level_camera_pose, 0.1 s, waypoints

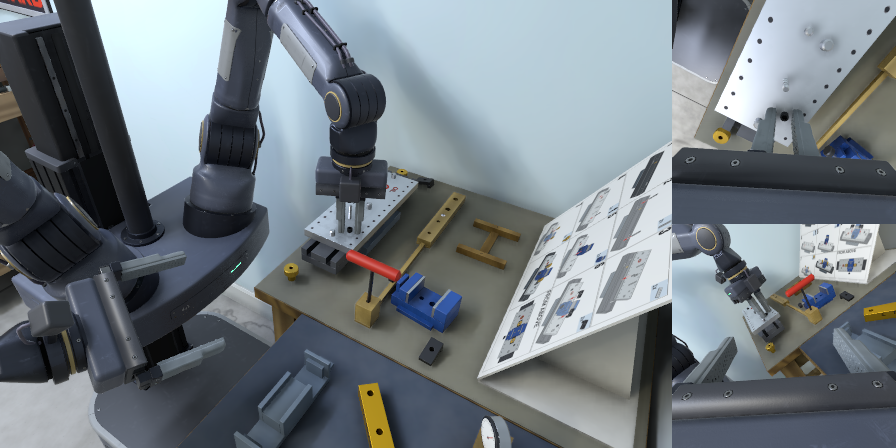R -161 398 369, 78 17 60, 50 40 -77, 110. L 33 472 622, 0 100 0, 100 0 -10, 17. Base. Camera 547, 1 60 80, 100 -2 0
R460599342578517560550540423110 L508618405500600500600500490017 B500500500

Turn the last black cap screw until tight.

L508618405501600501596499527000
